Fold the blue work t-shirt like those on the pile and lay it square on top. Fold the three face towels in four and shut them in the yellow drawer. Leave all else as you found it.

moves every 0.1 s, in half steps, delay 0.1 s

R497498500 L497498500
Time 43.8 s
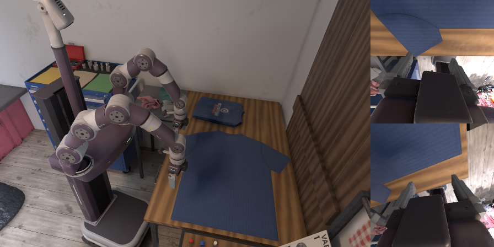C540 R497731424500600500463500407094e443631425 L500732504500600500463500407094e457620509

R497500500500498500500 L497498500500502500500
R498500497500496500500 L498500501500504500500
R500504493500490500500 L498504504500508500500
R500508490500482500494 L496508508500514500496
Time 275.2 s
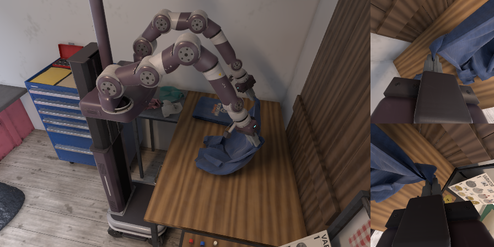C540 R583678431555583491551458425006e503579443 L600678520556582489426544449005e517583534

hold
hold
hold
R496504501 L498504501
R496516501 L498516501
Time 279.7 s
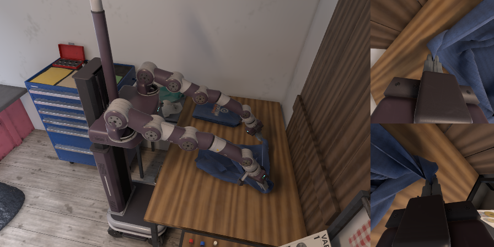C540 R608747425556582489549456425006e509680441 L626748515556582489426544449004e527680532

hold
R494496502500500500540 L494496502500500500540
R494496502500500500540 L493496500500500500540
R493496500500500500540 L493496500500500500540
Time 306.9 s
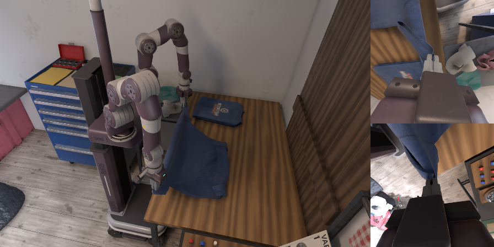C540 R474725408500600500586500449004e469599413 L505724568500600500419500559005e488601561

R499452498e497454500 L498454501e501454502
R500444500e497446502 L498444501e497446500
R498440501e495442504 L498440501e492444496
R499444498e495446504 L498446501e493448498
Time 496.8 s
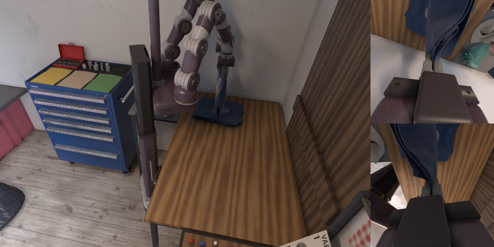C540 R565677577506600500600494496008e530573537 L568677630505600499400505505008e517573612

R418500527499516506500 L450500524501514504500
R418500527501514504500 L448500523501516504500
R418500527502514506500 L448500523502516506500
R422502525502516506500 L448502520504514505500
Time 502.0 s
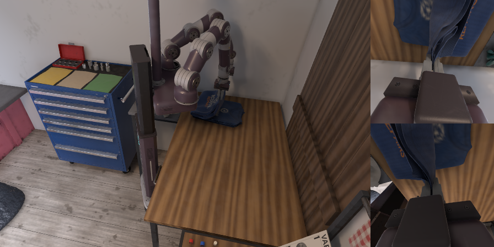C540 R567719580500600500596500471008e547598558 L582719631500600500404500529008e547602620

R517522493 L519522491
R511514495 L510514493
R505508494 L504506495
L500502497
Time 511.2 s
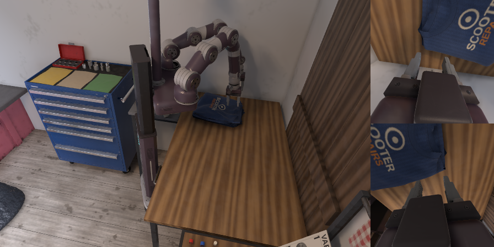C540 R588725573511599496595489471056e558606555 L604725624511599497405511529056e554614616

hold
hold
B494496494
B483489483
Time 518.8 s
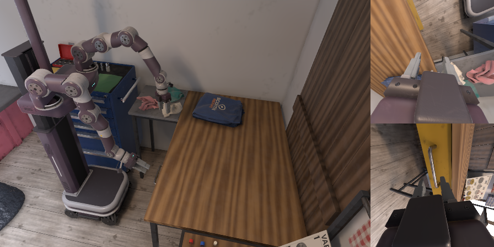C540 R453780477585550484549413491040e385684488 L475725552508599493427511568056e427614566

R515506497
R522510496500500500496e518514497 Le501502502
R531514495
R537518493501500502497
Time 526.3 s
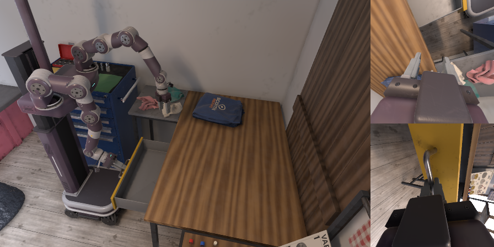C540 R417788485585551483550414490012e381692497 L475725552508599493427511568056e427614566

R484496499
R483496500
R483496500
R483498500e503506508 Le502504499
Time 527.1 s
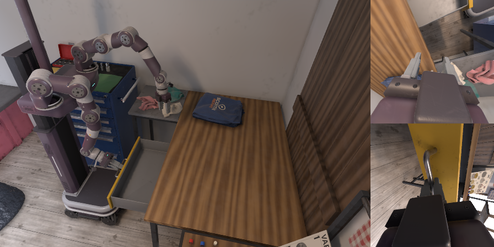C540 R413788486585550483550414490012e380693500 L475725552508599493427511568056e427614566

hold
hold
R493498498502502499507
R492496499500500500518
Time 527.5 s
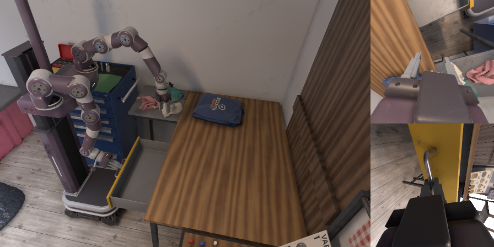C540 R412788486585550483549414490012e380693500 L475725552508599493427511568056e427614566

R487494499501500504500
R487490502503500508500
R479482505503500515500
R475478506505500521500
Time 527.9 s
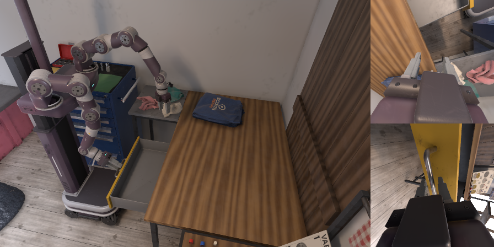C540 R409787486582555484554416489030e381691501 L475725552508599493427511568056e427614566

R478480504505500516500
R484486502503500510500
R491492501
hold
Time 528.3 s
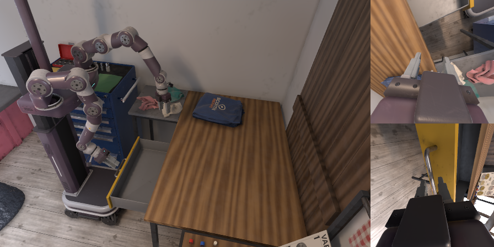C540 R405783487576564485563423487030e385683502 L475725552508599493427511568056e427614566

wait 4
R500498500
hold
hold
R498500501
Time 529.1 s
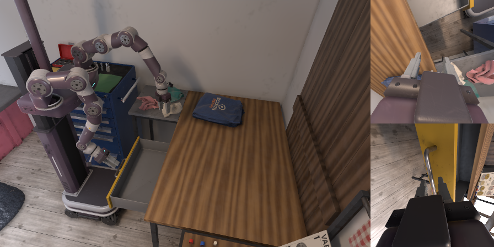C540 R405783487576564486563423487030e385683502 L475725552508599493427511568056e427614566

hold
R498498501
R498492501501500502500 L496498505500496500500
R497486500501502504500 L495498514500492500500
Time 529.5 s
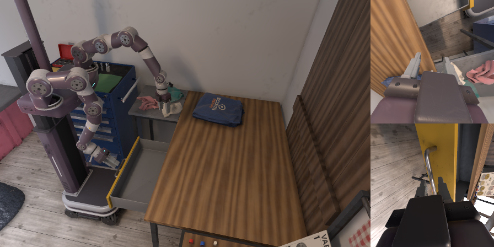C540 R405783487575564486563423487030e385683502 L475725552508599493427511567056e427614566

R497476500503502508500 L493498525500488503500
R500464503505502511503 L493498535500482503500
R499452506506504515500 L490498547498474504500
R500444507507506517503 L487498557499466506500
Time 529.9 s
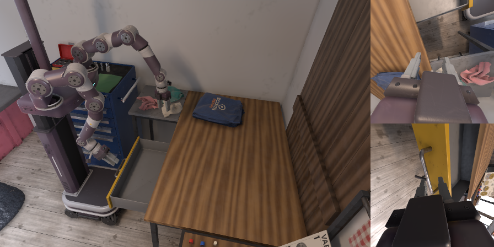C540 R405777487570570486568428484033e389675501 L474725559507600493419510558056e428613569

R499444508509506519500 L485498558500464507500
R500446510509506519500 L485498558500466507500
R498454511513508518500 L483498555499468506500
R498460514517512517500 L483498552501470504500
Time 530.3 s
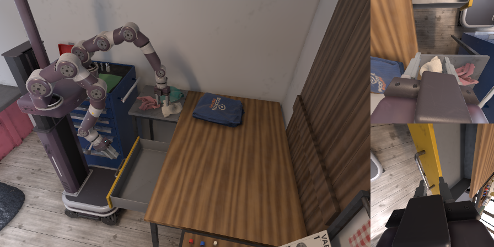C540 R404765490559580488576440476034e395657502 L471725572504600493406506535056e428612577

R499464518521516515500 L484500549501474504500
R500466524524520512503 L483500547501478504500
R500466530527520513500 L484500546501480504500
R496466535527520513500 L484500546500480503500
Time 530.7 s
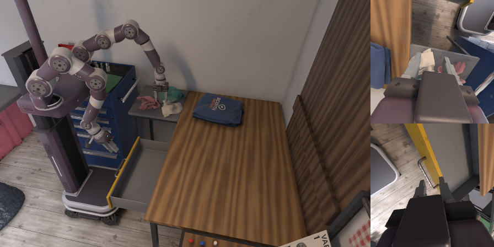C540 R404757494549587495578454457037e398643502 L468726583502600493401503516056e428611584

R497468540527522513500 L483500545500478503500
R497470544527522513500 L483500542501478504500
R497470547527520513500 L482502540501478504500
R496472550528520514500 L482502540501478504500
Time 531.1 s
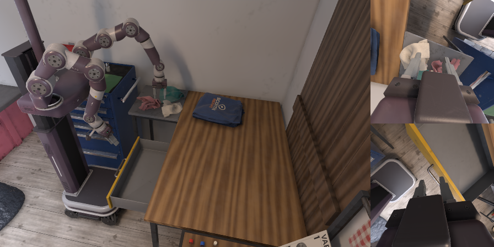C540 R404750503540591505573472438037e397632504 L464726592500600493400500499056e427610591

R496476552529522513500 L484500539501478504500
R496478552528522512503 L484500539500478503500
R497482554527520513500 L481502539500480503500
R496486555528520514500 L478502538501480504500
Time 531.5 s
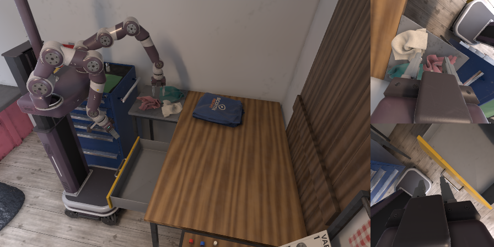C540 R403745515533593518563492423040e396624508 L461727602498600492402497482056e426610597

R497488554529520513500 L478502538501478504500
R499492553529520513500 L480502537499478506500
R497496554528520514500 L477502536499476506500
R497498554527518517500 L477502536501474504497
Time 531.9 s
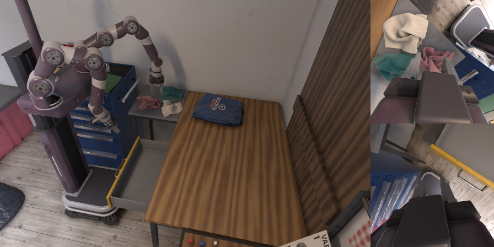C540 R403743527527591532549515414040e396622511 L456728610496599491406493466056e425611604

R497498554527518520500 L477502536501474504500
R496498555527518520500 L477504536501474504500
R497496557527518517500 L477504536501472504500
R498496558527518517500 L474504536499472506500
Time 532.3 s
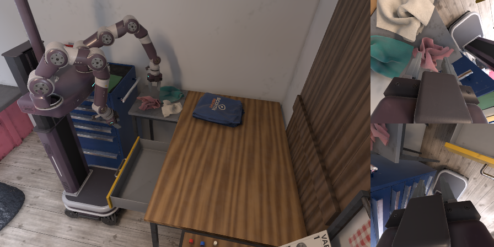C540 R402743539520587545533537413040e397624515 L452729619495599490416490447053e423612610

R499498560526518518500 L473504534499474506500
R499498560526518518500 L473504534501474504500
R499498563529518519500 L473504534501472504500
R499498563529518519500 L471506536499472506497
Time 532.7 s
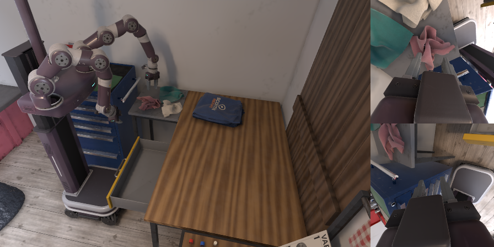C540 R402743552516580558515557419040e398627520 L446731627493599488429487431053e420613617

R500498564527518517500 L471506536499474506500
R500500564525518517500 L472504533501474504500
R500500554522514516500 L476504525501478504500
R498500541518512511500 L480504520501484504500
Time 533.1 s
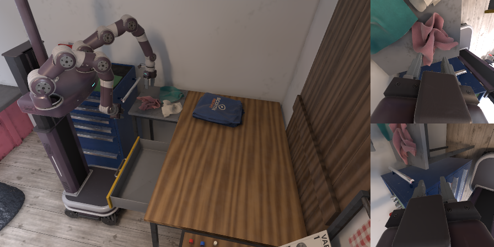C540 R402743566514570570495571430040e397633527 L440732635492599485446484418050e417614624

R499500526513508508500 L487502512500488503500
R499498516508504504500 L490498507
R499498508506502501500 L494498502500498500500
hold
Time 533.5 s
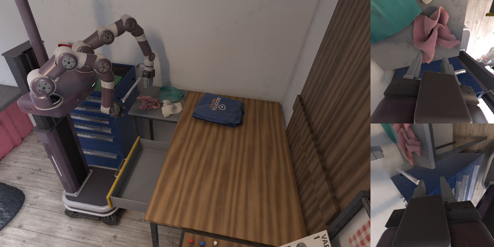C540 R403743572514565575488576436040e396637530 L438733638492598484452482414050e416615627

R499500498500500500500
R498498497
hold
hold
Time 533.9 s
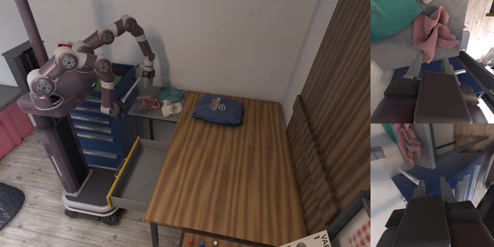C540 R403743572514564575488576437040e396637530 L438733638492598484452482414050e416616627

L498496497
R496498498 L499496496
hold
hold
hold
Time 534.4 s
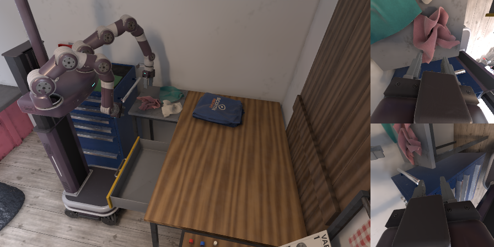C540 R402743572514564575488576437040e396637530 L438733637492598484452482414050e416615627

B503500500
B511502500
B522504499
B534505499
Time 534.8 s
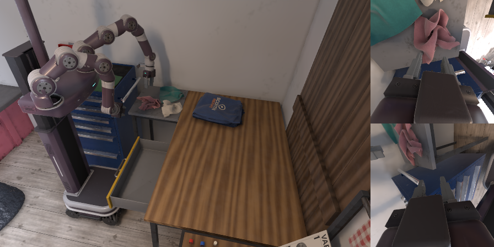C540 R405743572515564575488577437040e398637530 L440732637492598484452482414050e418615626

B544507499
B551508499
B556509499
B558509498
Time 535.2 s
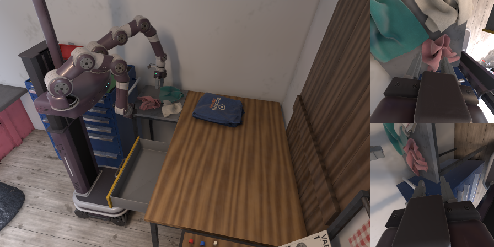C540 R426743571515565575487576437040e417637529 L462733636492598484452482414050e437616626

B557509498
B554509499
R496498498 B549508499
B542506499
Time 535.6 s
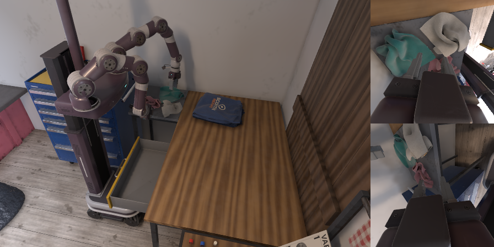C540 R452743570515564575487576437040e442637528 L488733635491598484452482414050e462615625

B532505499
L493496498 B520503499
B509501499
hold
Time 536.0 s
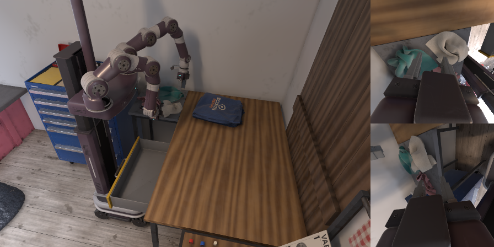C540 R465743569515565575487576437040e457637527 L501733634491598484451482415050e477615624

hold
hold
hold
R502502503 L502504499
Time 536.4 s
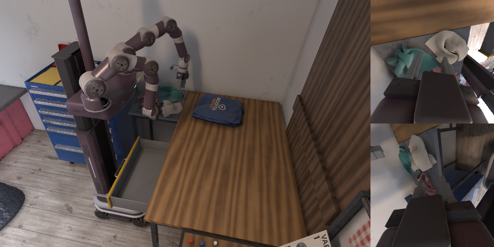C540 R464743569515564575487576437040e457637527 L500733634492598484451482415050e478615624

R499506508502500499500 L496510498502500499497
R497512517504502499500 L492518499503498498500
R499518526504502499496 L490528500503496498500
R500524534506502498500 L490540500506496498500
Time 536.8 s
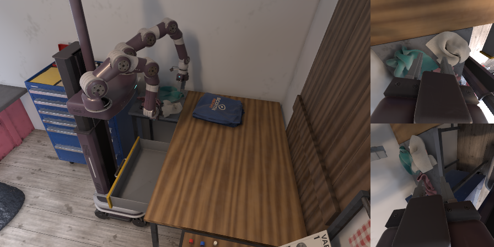C540 R464745572516563576487578438040e457640529 L500737634492599485452484414047e478617624

R503530542508504497495 L492552499508496497495
R507530540509506499500 L493556498506496495500
R504530536509504499500 L493554498505496496500
R505530534508506497500 L496554498506498498500
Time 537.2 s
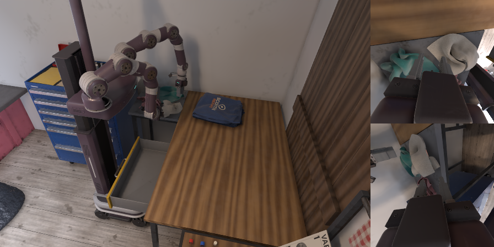C540 R465752581519558579486581443033e454648534 L498749634494599489454488412042e480625625

R507526530508508497497 L496554498506500498500
R506522525506506498500 L498546497505500496500
R504516519504504499500 L499534498505500496497
R501510509503504498500 L497522500
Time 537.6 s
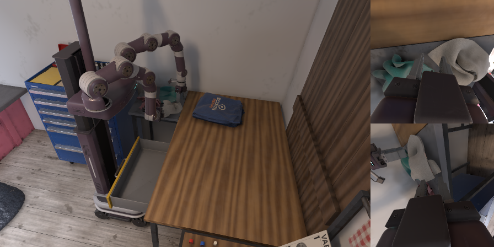C540 R467758588523554581484584448030e450658537 L498760634496600493455492411042e482636625

R501504504 L497510500
L496504498
hold
hold
